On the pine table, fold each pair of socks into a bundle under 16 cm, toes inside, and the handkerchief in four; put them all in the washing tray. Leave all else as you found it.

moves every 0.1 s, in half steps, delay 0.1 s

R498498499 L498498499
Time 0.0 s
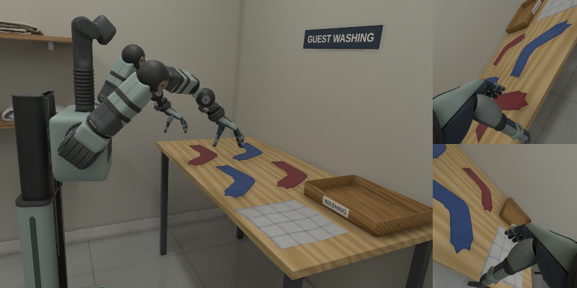C514 R513576553500600501598500520081t513490603i518589604m503590605r489590602e452513492 L453587646500600500402501479080t513510603i518411604m503411605r489410602e414501593

E490508
E466528
R498500496 E437552
L498498496 E420567
E424564
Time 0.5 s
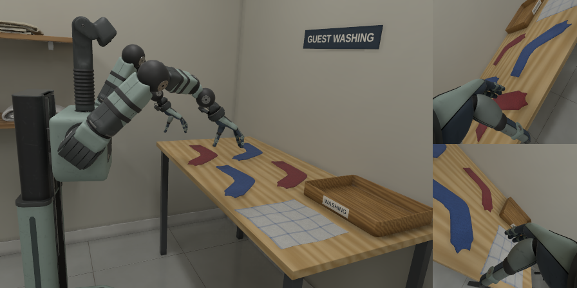C514 R513576554500600500598500520081t513490603i518589604m503590605r489590602e452513492 L453587647500600500402500479080t513510603i518411604m503411605r489410602e414501593

E448543
hold
hold
hold
R498498498
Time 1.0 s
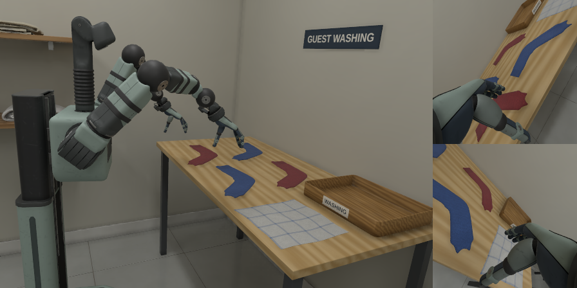C514 R513576553500600501598500520081t513490603i518589604m503590605r489590602e452513492 L453587646500600500402500479080t513510603i518411604m503411605r489410602e414501593

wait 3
R498490498e502494500 L498492498e504494501
R498478498e502482500 L498478498e504480501
R496464497e502466500 L498464498e502466500
R496454497e500458502 L498452498e500458498
R498444498e497456504 L498442498e497456495
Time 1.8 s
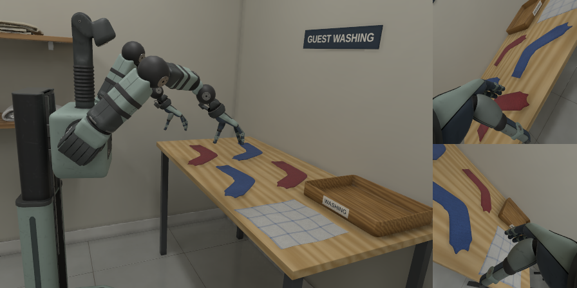C514 R513572553500600501598500520081t513490603i518589604m503590605r489590602e452509492 L453583646500600500402500479080t513510603i518411604m503411605r489410602e413496593

R498448498e499458504 L498448498e498458498
R498456498e502460502 L498456498e502460500
R498462498e504462501 L498460498e504460503
R498458498e502460500 L498456498e502460500
R496458497e502460500 L498458498e504460501
